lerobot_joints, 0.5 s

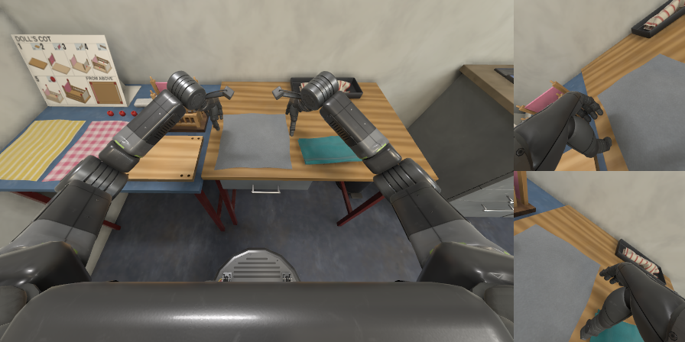R joints 58 25 -48 89 33 -81 44, 603 -128 908, 0 9 -100, 100 -1 0, 96, tips 15 -12 123, 21 105 124, 4 105 126, -12 102 122, -27 100 105. L joints 61 29 -51 89 38 -78 45, 604 148 908, 0 -9 -100, -100 0 0, 44, tips 15 -17 124, 21 -76 125, 4 -76 125, -12 -77 122, -28 -79 109. Torso joints 282. Base. Head 0 54. Camera 90 0 1358, 54 0 -84, 0 -100 0
{"right_j1.pos": 58.4, "right_j2.pos": 25.2, "right_j3.pos": -47.5, "right_j4.pos": 88.6, "right_j5.pos": 33.3, "right_j6.pos": -81.3, "right_j7.pos": 44.4, "right_grip.pos": 100, "right_thumb_x.pos": 14.9, "right_thumb_y.pos": -11.9, "right_thumb_z.pos": 123.1, "right_index_x.pos": 20.9, "right_index_y.pos": 105.1, "right_index_z.pos": 124.4, "right_middle_x.pos": 4.0, "right_middle_y.pos": 104.7, "right_middle_z.pos": 125.6, "right_ring_x.pos": -12.4, "right_ring_y.pos": 102.2, "right_ring_z.pos": 122.2, "right_little_x.pos": -27.4, "right_little_y.pos": 99.5, "right_little_z.pos": 104.5, "left_j1.pos": 60.6, "left_j2.pos": 29.5, "left_j3.pos": -51.1, "left_j4.pos": 88.7, "left_j5.pos": 37.6, "left_j6.pos": -78.3, "left_j7.pos": 45.0, "left_grip.pos": 46, "left_thumb_x.pos": 15.1, "left_thumb_y.pos": -16.7, "left_thumb_z.pos": 124.4, "left_index_x.pos": 21.2, "left_index_y.pos": -76.1, "left_index_z.pos": 125.5, "left_middle_x.pos": 3.9, "left_middle_y.pos": -76.1, "left_middle_z.pos": 125.4, "left_ring_x.pos": -12.5, "left_ring_y.pos": -76.6, "left_ring_z.pos": 121.7, "left_little_x.pos": -27.9, "left_little_y.pos": -78.6, "left_little_z.pos": 109.2, "t1.pos": 281.8, "forward.pos": 0.0, "left.pos": 0.0, "turn_left.pos": 0.0, "pan.pos": 0.0, "tilt.pos": 54.4}

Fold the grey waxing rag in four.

{"right_j1.pos": 57.6, "right_j2.pos": 24.6, "right_j3.pos": -48.0, "right_j4.pos": 87.2, "right_j5.pos": 32.0, "right_j6.pos": -79.3, "right_j7.pos": 44.3, "right_grip.pos": 67, "right_thumb_x.pos": 15.1, "right_thumb_y.pos": 8.3, "right_thumb_z.pos": 124.5, "right_index_x.pos": 20.8, "right_index_y.pos": 85.9, "right_index_z.pos": 126.0, "right_middle_x.pos": 4.1, "right_middle_y.pos": 83.1, "right_middle_z.pos": 125.5, "right_ring_x.pos": -12.4, "right_ring_y.pos": 84.7, "right_ring_z.pos": 121.5, "right_little_x.pos": -27.6, "right_little_y.pos": 80.3, "right_little_z.pos": 109.6, "left_j1.pos": 59.6, "left_j2.pos": 28.8, "left_j3.pos": -51.6, "left_j4.pos": 87.7, "left_j5.pos": 36.2, "left_j6.pos": -76.6, "left_j7.pos": 45.2, "left_grip.pos": 46, "left_thumb_x.pos": 15.3, "left_thumb_y.pos": -16.8, "left_thumb_z.pos": 124.4, "left_index_x.pos": 21.0, "left_index_y.pos": -76.5, "left_index_z.pos": 124.8, "left_middle_x.pos": 3.7, "left_middle_y.pos": -76.1, "left_middle_z.pos": 125.8, "left_ring_x.pos": -13.2, "left_ring_y.pos": -76.3, "left_ring_z.pos": 121.6, "left_little_x.pos": -27.9, "left_little_y.pos": -78.8, "left_little_z.pos": 109.1, "t1.pos": 281.8, "forward.pos": 0.0, "left.pos": 0.0, "turn_left.pos": 0.0, "pan.pos": 0.0, "tilt.pos": 54.4}
